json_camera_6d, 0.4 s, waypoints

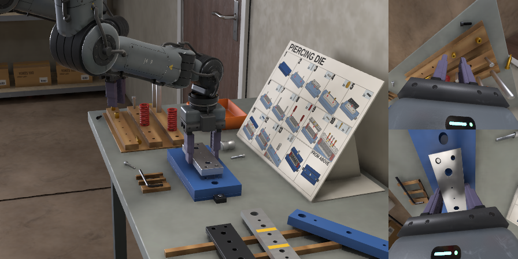R 18 62 1390, -2 93 36, 95 -9 28, 52. L -226 -83 1711, -1 94 35, 47 -31 83, 29. Base. Camera 605, 1 -94 -35
{"right": {"position": [0.018, 0.062, 1.390], "rotation": [-0.297, -0.345, 0.890, 0.955, -0.093, 0.283], "gripper": 0.052}, "left": {"position": [-0.226, -0.083, 1.711], "rotation": [-0.885, -0.172, 0.432, 0.465, -0.306, 0.831], "gripper": 0.029}, "base": [0.000, 0.000, 0.000]}

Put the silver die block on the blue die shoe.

{"right": {"position": [0.019, 0.069, 1.394], "rotation": [-0.298, -0.346, 0.890, 0.955, -0.094, 0.283], "gripper": 0.042}, "left": {"position": [-0.226, -0.084, 1.711], "rotation": [-0.885, -0.172, 0.432, 0.465, -0.306, 0.830], "gripper": 0.029}, "base": [0.000, 0.000, 0.000]}
